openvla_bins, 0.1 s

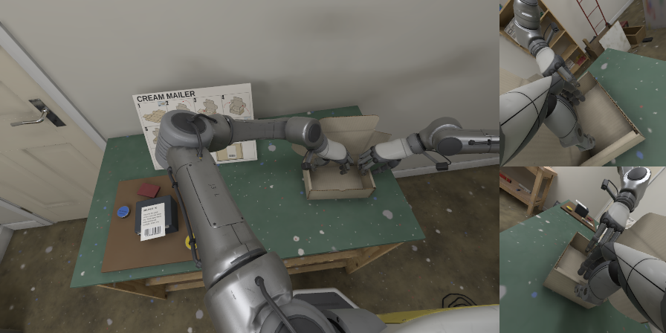R 419 17 838, -8 52 85, -100 -9 -5, 21, tips 16 37 132, 24 75 135, 7 73 134, -11 74 131. L 269 11 829, 7 46 89, -100 1 7, 75, tips 11 -5 134, 25 -97 135, 6 -97 135, -11 -97 131. Base. Camera 823, -6 -54 -84

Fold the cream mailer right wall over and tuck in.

140 123 114 133 124 115 117 128 127 128 128 128 128 128 129 128 128 129 128 108 128 125 126 127 125 186 128 128 128 128 128 128 128 128 128 128 128 128 128 128 128
